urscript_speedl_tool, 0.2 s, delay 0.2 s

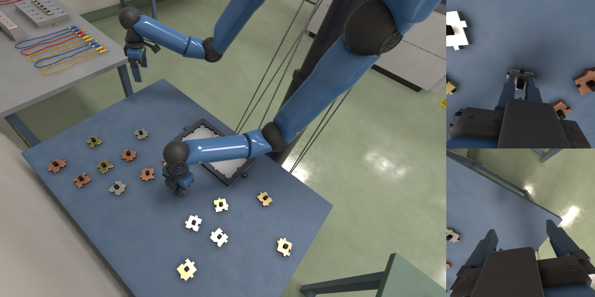R -282 664 847, 1 100 0, 4 0 100, 94. L -64 763 348, 0 100 0, -83 0 55, 23. Base. Camera 791, 10 81 57, 99 -12 0

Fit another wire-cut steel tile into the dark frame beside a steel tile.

speedl(in_tool([0.000, 0.000, 0.000, 0.00, 0.00, 0.00]), a=5) # right
rq_move(0) # right
speedl(in_tool([0.000, 0.000, -0.030, 0.00, 0.00, 0.00]), a=5) # left
rq_move(255) # left
set_base([0.000, 0.000, 0.00])
